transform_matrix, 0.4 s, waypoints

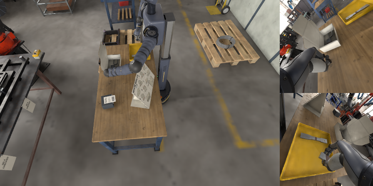R 173 -289 130, 0 0 -100, 44 90 0, 17, tips 15 33 123, 23 65 125, 7 65 125, -10 42 56, -22 42 51. L 475 315 167, 0 0 -100, -23 97 0, 0, tips 34 -65 101, 20 -42 63, 5 -41 64, -10 -37 59, -22 -38 54. Base. Camera 185 1219 1280, 2 -53 -85, -100 6 -6
right matrix: -0.897 0.442 -0.004 0.173 0.442 0.897 0.002 -0.289 0.004 0.000 -1.000 0.130; gripper: 0.017; thumb: 0.015 0.033 0.123; index: 0.023 0.065 0.125; middle: 0.007 0.065 0.125; ring: -0.010 0.042 0.056; little: -0.022 0.042 0.051
left matrix: -0.972 -0.233 -0.001 0.475 -0.233 0.972 0.002 0.315 0.000 0.002 -1.000 0.167; gripper: 0.000; thumb: 0.034 -0.065 0.101; index: 0.020 -0.042 0.063; middle: 0.005 -0.041 0.064; ring: -0.010 -0.037 0.059; little: -0.022 -0.038 0.054
base: 0.000 0.000 0.000

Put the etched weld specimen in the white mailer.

right matrix: -0.803 0.596 -0.001 0.318 0.596 0.803 0.004 -0.273 0.003 0.002 -1.000 0.132; gripper: 0.003; thumb: 0.021 0.071 0.103; index: 0.021 0.044 0.117; middle: 0.005 0.045 0.116; ring: -0.011 0.043 0.055; little: -0.021 0.042 0.051
left matrix: -0.972 -0.233 -0.001 0.475 -0.233 0.972 0.002 0.315 0.001 0.002 -1.000 0.167; little: -0.021 -0.037 0.055
